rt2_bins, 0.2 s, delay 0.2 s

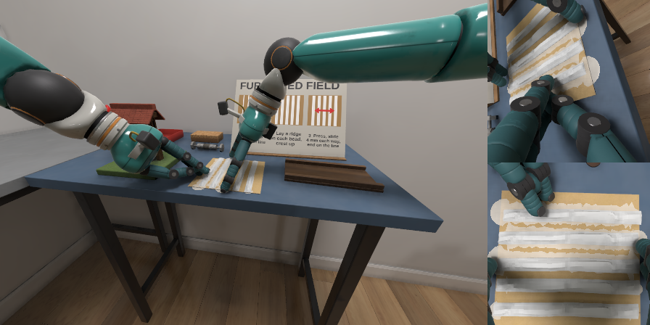R 543 -13 816, 11 41 -90, 98 -20 3, 126, tips 0 -80 142, 12 73 146, -12 80 144. L 514 76 812, 25 -68 -69, -64 42 -64, 0, tips 0 -21 140, 12 -23 158, -12 -17 157. Base. Head -5 25. Camera 193 -9 989, 90 -8 -42, -9 -100 0

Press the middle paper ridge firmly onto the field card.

0 129 130 128 128 128 128 0 128 127 127 128 129 127 128 129 127 128 128 128 128 128 128 255 128 127 128 128 127 127 128 128 128 128 128 128 128 128
